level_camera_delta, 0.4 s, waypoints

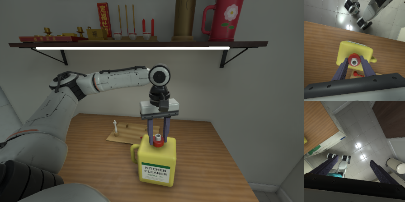R 415 179 -72, 0 100 0, 68 0 -73, 128. L 24 328 346, 0 100 1, -97 0 -22, 47. Base. Head 47 25. Camera 1331, 0 42 91, 100 0 0

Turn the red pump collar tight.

R500500500 L500501500499601501490 B500500500
